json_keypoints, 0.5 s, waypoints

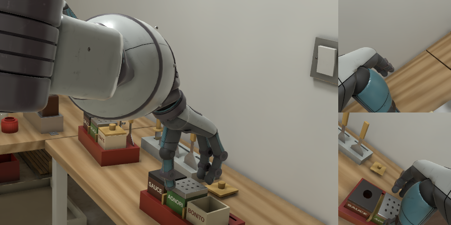R 685 -292 108, 2 -1 -100, 98 18 2, 64, tips 22 16 153, 31 100 155, 6 101 155. L 602 500 264, 0 0 -100, -100 0 0, 119, tips 21 14 152, 30 -130 154, 6 -130 154. Base. Camera 221 -1101 516, 43 85 -29, 90 -43 7
{"right": {"points": [682.3, -291.7, 227.8, 643.3, -299.9, 107.0, 726.3, -285.0, 108.6], "thumb": [21.7, 15.5, 153.2], "index": [30.5, 100.0, 154.7], "middle": [6.0, 100.5, 154.9]}, "left": {"points": [602.4, 500.3, 384.2, 532.8, 500.2, 264.3, 671.8, 500.3, 264.2], "thumb": [21.4, 13.5, 151.9], "index": [29.9, -129.6, 153.6], "middle": [5.8, -130.1, 154.5]}, "base": [0.0, 0.0, 0.000]}

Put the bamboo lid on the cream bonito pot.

{"right": {"points": [753.5, -241.4, 246.8, 707.8, -250.7, 126.2, 802.4, -232.8, 127.4], "thumb": [21.8, 8.7, 153.1], "index": [29.6, 106.0, 154.7], "middle": [6.0, 106.1, 154.4]}, "left": {"points": [602.1, 500.5, 384.2, 532.6, 500.4, 264.3, 671.6, 500.4, 264.2]}}
